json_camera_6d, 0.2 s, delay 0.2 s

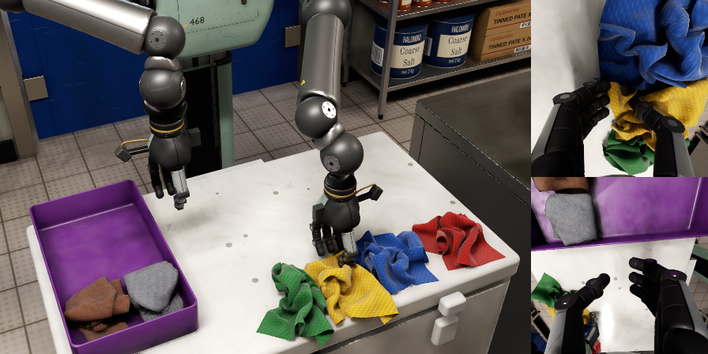R -171 33 1250, 0 79 61, -43 -55 72, 27, tips 0 -23 145, 23 22 146, 0 21 146, -23 22 147. L 141 149 1305, 3 81 58, 42 52 -75, 27, tips 0 23 145, 23 -21 146, 0 -22 147, -23 -22 146. Base. Camera 1780, 0 -80 -60
{"right": {"position": [-0.171, 0.033, 1.250], "rotation": [-0.904, 0.262, -0.338, -0.427, -0.548, 0.719], "gripper": 0.027, "thumb": [0.000, -0.023, 0.145], "index": [0.023, 0.022, 0.146], "middle": [0.000, 0.021, 0.146], "ring": [-0.023, 0.022, 0.147]}, "left": {"position": [0.141, 0.149, 1.305], "rotation": [0.908, -0.262, 0.327, 0.418, 0.520, -0.745], "gripper": 0.027, "thumb": [0.000, 0.023, 0.145], "index": [0.023, -0.021, 0.146], "middle": [0.000, -0.022, 0.147], "ring": [-0.023, -0.022, 0.146]}, "base": [0.000, 0.000, 0.000]}

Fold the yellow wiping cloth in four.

{"right": {"position": [-0.171, 0.033, 1.250], "rotation": [-0.904, 0.262, -0.338, -0.427, -0.548, 0.719], "gripper": 0.027, "thumb": [0.000, -0.023, 0.145], "index": [0.023, 0.022, 0.146], "middle": [0.000, 0.022, 0.146], "ring": [-0.023, 0.022, 0.147]}, "left": {"position": [0.142, 0.149, 1.306], "rotation": [0.908, -0.262, 0.327, 0.418, 0.518, -0.746], "gripper": 0.028, "thumb": [0.000, 0.023, 0.145], "index": [0.023, -0.022, 0.147], "middle": [0.000, -0.022, 0.147], "ring": [-0.023, -0.021, 0.146]}, "base": [0.000, 0.000, 0.000]}
